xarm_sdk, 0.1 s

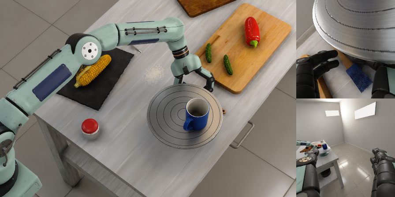R 467 -71 1231, 49 86 -12, 84 -51 -20, 152, tips 0 -92 177, 15 90 178, -15 90 178. L 384 882 874, 60 -20 -78, -59 -77 -26, 37, tips 0 31 158, 15 -29 160, -15 -29 160. Camera 917 -7 2462, -36 41 -84, 78 62 -3
right.set_servo_cartesian([466.8, -71.3, 1231.4, -120.8, -76.2, 0.3])
right.set_gripper_position(850)
right.move_thumb(0.0, -91.8, 176.7)
right.move_index(15.2, 90.1, 178.2)
right.move_middle(-15.2, 90.1, 178.2)
left.set_servo_cartesian([383.5, 881.5, 874.0, -161.8, -35.1, -48.1])
left.set_gripper_position(209)
left.move_thumb(0.0, 30.6, 158.2)
left.move_index(15.2, -29.3, 160.0)
left.move_middle(-15.2, -29.3, 160.1)

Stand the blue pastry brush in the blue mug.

right.set_servo_cartesian([467.2, -70.3, 1231.4, -120.9, -76.2, 0.5])
left.set_servo_cartesian([383.8, 882.0, 868.7, -161.1, -35.0, -48.6])
left.set_gripper_position(162)
left.move_thumb(0.0, 25.6, 158.2)
left.move_index(15.2, -24.3, 160.0)
left.move_middle(-15.2, -24.3, 160.1)
